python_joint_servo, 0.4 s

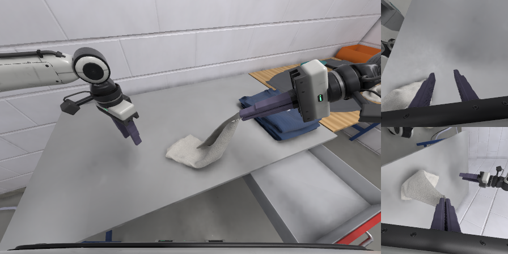R joints 45 65 -25 118 -67 73 -122, 419 -157 1079, 18 78 -61, 14 59 80, 3. L joints 106 48 -106 109 99 -84 26, 435 217 950, 0 0 -100, 54 84 0, 50. Torso joints 359. Base. Head 0 48. Camera 149 0 1327, 67 0 -74, 0 -100 0
right.servo_j([0.785, 1.132, -0.437, 2.062, -1.168, 1.279, -2.130])
right.gripper.move(0.003)
left.servo_j([1.857, 0.845, -1.848, 1.899, 1.734, -1.458, 0.451])
left.gripper.move(0.050)
torso.move(0.359)
base.move(0.000, 0.000, 0.000)
head.move(0.001, 0.838)

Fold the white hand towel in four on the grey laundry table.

right.servo_j([0.844, 1.138, -0.467, 2.112, -1.240, 1.286, -1.988])
right.gripper.move(0.002)
left.servo_j([1.817, 0.734, -1.833, 1.823, 1.721, -1.437, 0.217])
left.gripper.move(0.047)
torso.move(0.358)
